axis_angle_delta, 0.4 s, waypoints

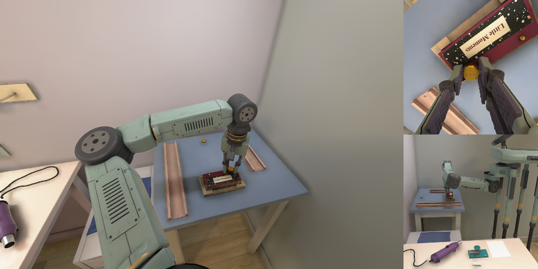R 581 -213 60, 0 0 -100, 58 82 -1, 23. Base. Camera 241 -20 498, 78 -18 -60, -23 -97 0

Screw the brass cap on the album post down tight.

position: 0.1 0.2 0.0; gripper: 3.6
base: 0.0 0.0 0.0
